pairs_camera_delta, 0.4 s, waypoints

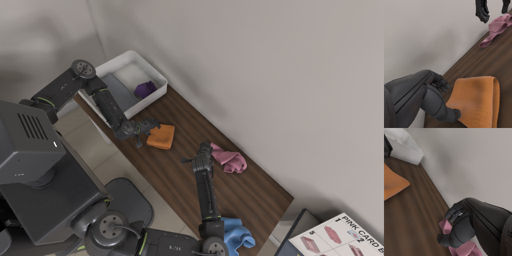R 43 118 968, -8 33 94, 32 -89 34, 35, tips 13 16 104, 18 63 105, 3 63 105, -11 64 103, -23 65 92. L -200 13 1031, 8 31 95, -76 63 -14, 46, tips 12 -10 105, 17 -68 105, 4 -68 106, -11 -69 103, -23 -71 92. Base. Camera 1828, 13 -45 -89

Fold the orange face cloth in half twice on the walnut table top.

R: position x=+11 y=+30 z=-19 rotation rx=+0.0 ry=-0.1 rz=+0.1 grip=+4 thumb thumb_x=+0 thumb_y=-3 thumb_z=+0 index index_x=+0 index_y=+2 index_z=+0 middle middle_x=+0 middle_y=+2 middle_z=+0 ring ring_x=+0 ring_y=+2 ring_z=+0 little little_x=+0 little_y=+2 little_z=+0 | L: position x=+14 y=+30 z=-7 rotation rx=+1.0 ry=-7.4 rz=-10.6 grip=-1 thumb thumb_x=+0 thumb_y=+0 thumb_z=+0 index index_x=+0 index_y=+0 index_z=+0 middle middle_x=+0 middle_y=-1 middle_z=+0 ring ring_x=+0 ring_y=-1 ring_z=+0 | base forward=+0 left=+0 turn_left=+0.0
